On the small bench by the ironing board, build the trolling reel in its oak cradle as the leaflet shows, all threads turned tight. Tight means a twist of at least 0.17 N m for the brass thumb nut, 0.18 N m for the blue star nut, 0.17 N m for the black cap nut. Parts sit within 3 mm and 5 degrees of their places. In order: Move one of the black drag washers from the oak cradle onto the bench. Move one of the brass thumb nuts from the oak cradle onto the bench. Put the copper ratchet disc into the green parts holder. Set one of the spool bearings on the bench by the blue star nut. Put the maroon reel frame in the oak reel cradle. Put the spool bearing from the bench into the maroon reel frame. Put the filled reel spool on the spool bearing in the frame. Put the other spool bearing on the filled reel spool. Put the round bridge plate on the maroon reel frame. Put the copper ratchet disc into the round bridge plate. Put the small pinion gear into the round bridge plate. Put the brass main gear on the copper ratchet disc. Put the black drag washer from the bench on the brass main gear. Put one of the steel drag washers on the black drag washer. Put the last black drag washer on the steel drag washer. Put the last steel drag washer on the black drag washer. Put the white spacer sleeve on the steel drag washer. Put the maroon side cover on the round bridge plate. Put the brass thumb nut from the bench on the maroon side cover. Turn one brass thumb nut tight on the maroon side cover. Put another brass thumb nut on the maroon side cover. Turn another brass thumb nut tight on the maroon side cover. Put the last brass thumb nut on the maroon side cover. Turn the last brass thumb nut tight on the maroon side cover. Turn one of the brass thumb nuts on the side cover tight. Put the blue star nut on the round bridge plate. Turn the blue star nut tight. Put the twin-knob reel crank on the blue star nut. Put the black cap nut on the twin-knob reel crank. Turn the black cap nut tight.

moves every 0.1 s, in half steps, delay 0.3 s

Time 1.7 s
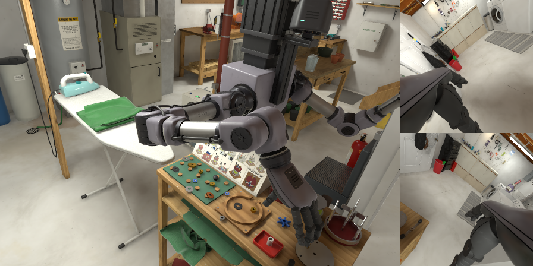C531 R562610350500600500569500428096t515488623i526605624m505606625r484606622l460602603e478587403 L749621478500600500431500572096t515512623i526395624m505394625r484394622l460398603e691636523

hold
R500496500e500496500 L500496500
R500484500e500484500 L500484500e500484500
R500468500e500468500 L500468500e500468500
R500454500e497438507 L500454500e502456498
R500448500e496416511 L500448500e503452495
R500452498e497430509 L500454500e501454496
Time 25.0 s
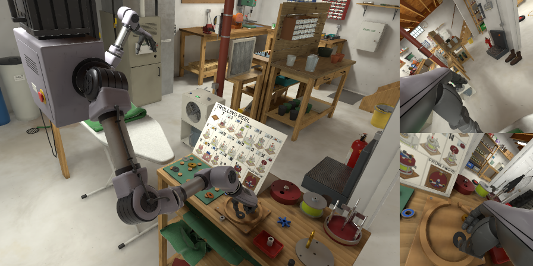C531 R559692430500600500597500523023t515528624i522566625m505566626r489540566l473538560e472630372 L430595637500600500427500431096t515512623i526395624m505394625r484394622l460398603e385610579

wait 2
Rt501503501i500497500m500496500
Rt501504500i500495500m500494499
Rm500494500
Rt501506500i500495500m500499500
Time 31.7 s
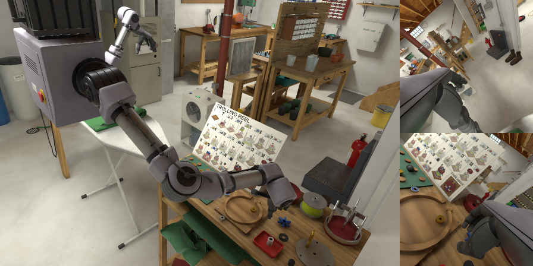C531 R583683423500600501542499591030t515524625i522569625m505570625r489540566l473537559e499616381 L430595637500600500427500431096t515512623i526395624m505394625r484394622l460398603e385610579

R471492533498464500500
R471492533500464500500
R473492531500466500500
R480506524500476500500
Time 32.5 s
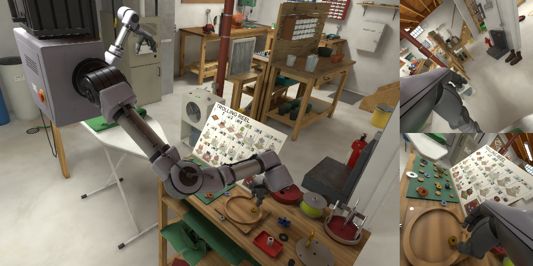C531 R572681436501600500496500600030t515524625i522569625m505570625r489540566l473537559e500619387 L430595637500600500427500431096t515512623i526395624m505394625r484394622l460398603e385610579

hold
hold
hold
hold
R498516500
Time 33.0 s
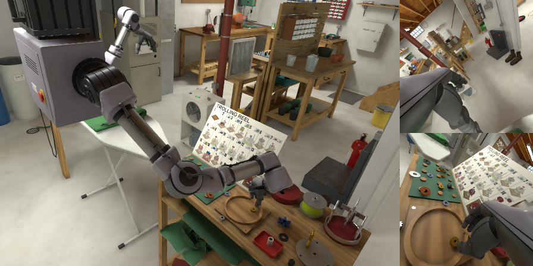C531 R572683436500600500494500600030t515524625i522569625m505570625r489540566l473537559e500621389 L430595637500600500427500431096t515512623i526395624m505394625r484394622l460398603e385610579

R498532498498500500500
R496544499
R498544498
R498538498
R498524500
R500512502
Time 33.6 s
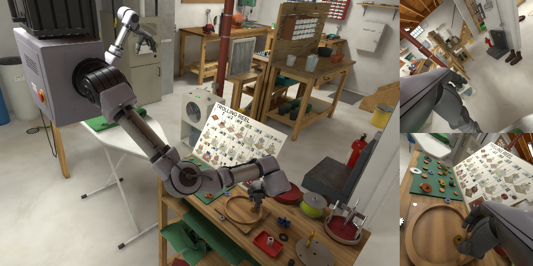C531 R571688436500600500494500600030t515524625i522569625m505570625r489540566l473537559e500623392 L430595637500600500427500431096t515512623i526395624m505394625r484394622l460398603e385610579

hold
hold
Rt500503500i500498500m500499500
Rt500506500i500495500m500496500
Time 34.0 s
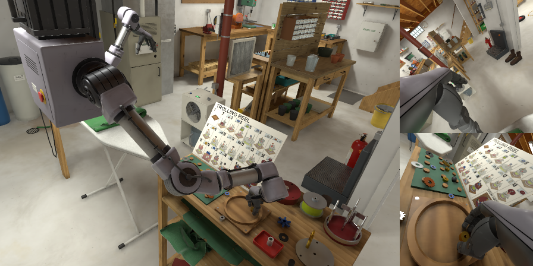C531 R571694436500600500494500600030t515524625i522569625m505570625r489540566l473537559e500625395 L430595637500600500427500431096t515512623i526395624m505394625r484394622l460398603e385610579

Rt500506500
Rt500506500i500495500m500496500
Rt500505500i500495500m500495500
Rt500505500i500495500
Rt500501500i500499500m500500501
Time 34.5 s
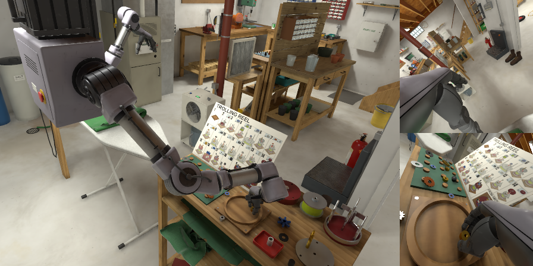C531 R571694436500600500494500600022t515529625i522566625m505567625r489540566l473537559e500625395 L430595637500600500427500431096t515512623i526395624m505394625r484394622l460398603e385610579

Rt501509497i500496498m500497498r500500499l500500499
Rt502517494i499493497m500494497r500500497l500500498
Rt502523491i499489496m500490495l500500497
R500500500t502521492r500500497
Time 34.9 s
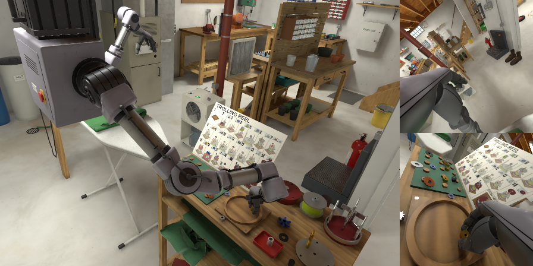C531 R571694436500600500494500600018t515531625i522563626m505564626r489540566l473537559e500625395 L430595637500600500427500431096t515512623i526395624m505394625r484394622l460398603e385610579

Rr500500497l500500498
Rm500489496l500500498
Rr500500497l500500498
hold
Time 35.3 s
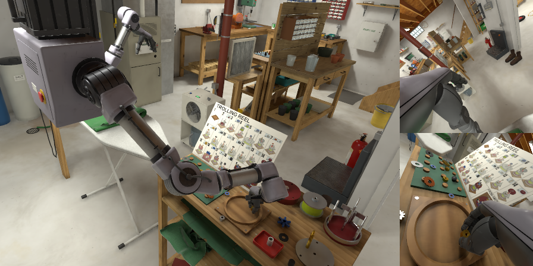C531 R571694436500600500494500600014t515534624i522562625m505564625r489540563l473537557e500625395 L430595637500600500427500431096t515512623i526395624m505394625r484394622l460398603e385610579

R500496500t502519493r500501497l500501498
R500480500
R504462497
R514454485500508500500m500489495r500501498l500501498
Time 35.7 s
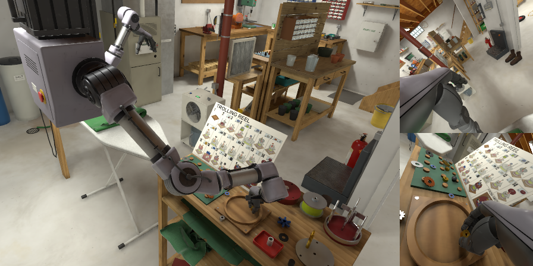C531 R571694436500600500494500600014t515534624i522562625m505564625r489540559l473537554e500625395 L430595637500600500427500431096t515512623i526395624m505394625r484394622l460398603e385610579

R526456471500518500500
R537476453500526500500
R547494443500532500500r500501499l500501499
R552508438500536500500
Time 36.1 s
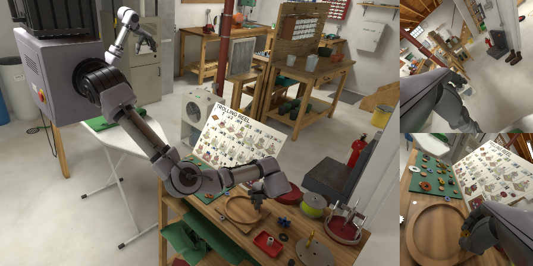C531 R573686434500600499498501600014t515534624i522562625m505564625r488541557l473539552e500622391 L430595637500600500427500431096t515512623i526395624m505394625r484394622l460398603e385610579

R549516443500534500500
R532530462500522500500
R513540484
R502532498
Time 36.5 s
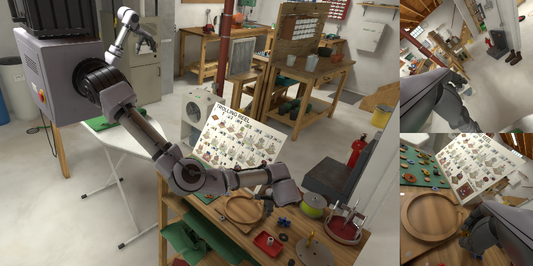C531 R582685422500600499521501598014t515534624i522562625m505564625r488542556l472540551e502618388 L430595637500600500427500431096t515512623i526395624m505394625r484394622l460398603e385610579

hold
hold
hold
hold
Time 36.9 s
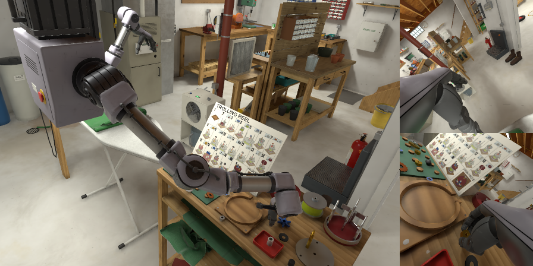C531 R585691419499600500528500596014t515534624i522562625m505564625r488543556l472540551e505618394 L430595637500600500427500431096t515512623i526395624m505394625r484394622l460398603e385610579

R500500502500502500500
hold
R500500500
hold
hold
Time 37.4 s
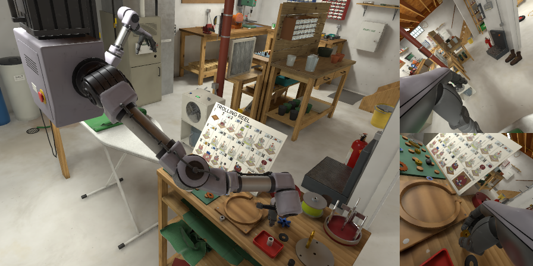C531 R585691419500600499528501596014t515534624i522562625m505564625r488543556l472540551e505619394 L430595637500600500427500431096t515512623i526395624m505394625r484394622l460398603e385610579

R497514496502500498500
R497526492504500497500t501518493m500489495
R495528493504500497500
R500518498t501514496i499492498m500491497
R500510498t501505498i500498499m500497499
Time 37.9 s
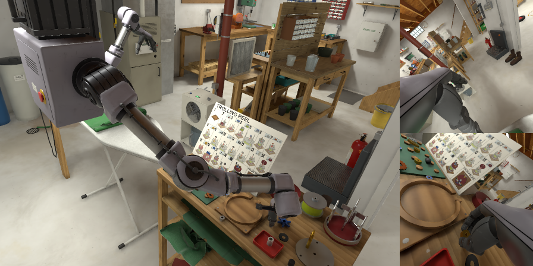C531 R585693418501600500528500596014t515534624i522562625m505564625r488543556l472540551e505619394 L430595637500600500427500431096t515512623i526395624m505394625r484394622l460398603e385610579

Rt501500500i500501500m500501500
Ri500501500
Rt500501500i500501500m500501500
Rt500500499i500501500m500501500
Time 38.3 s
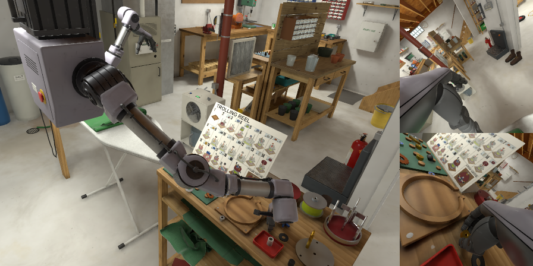C531 R585697418501600501528498596016t515532624i522562625m505564625r488543556l472540551e505619396 L430595637500600500427500431096t515512623i526395624m505394625r484394622l460398603e385610579

Rt500498500i500503500m500503500
Rt500493500i501506500m500506500r500499503l500499502
Rt500493500r500498506l500498505
Rt500495500i500503500m500502500r500497507l501498506
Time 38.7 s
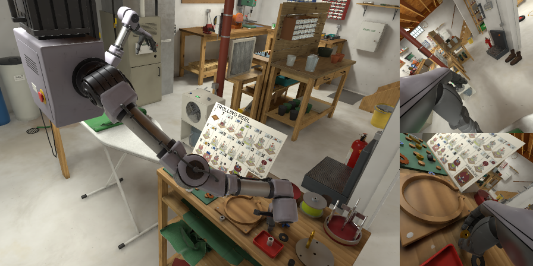C531 R585697418502600501528498596019t515531624i522564625m505566625r488543556l472540551e505619396 L430595637500600500427500431096t515512623i526395624m505394625r484394622l460398603e385610579

Rm500499500r500499506l500499505
Rm500498500r500500504l500500504
Rr500500503
Rr500500502
